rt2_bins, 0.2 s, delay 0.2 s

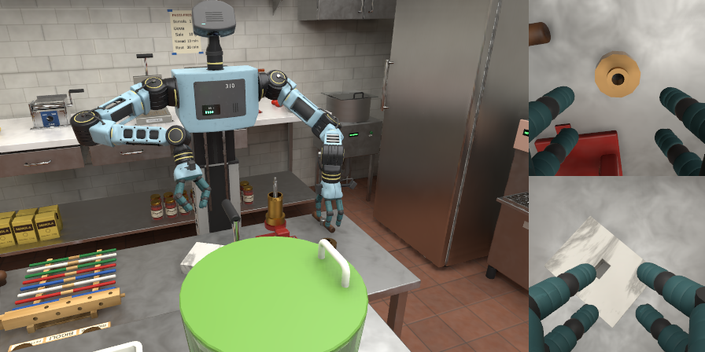R 467 -178 207, 50 8 -86, 15 -99 -1, 29, tips 18 -23 131, 19 23 131, -19 23 131, -19 -23 131. L 538 251 116, 5 -3 -100, 99 -11 5, 62, tips 19 39 131, 19 -39 131, -19 -39 131, -19 39 131. Base. Camera 1517 -309 733, -87 30 -38, 33 94 -1

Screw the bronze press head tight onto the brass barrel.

0 128 128 128 128 128 128 188 128 128 128 128 128 128 128 128 128 128 128 128 128 128 128 128 128 129 112 128 128 128 128 128 128 128 128 128 128 128 128 128 128 128
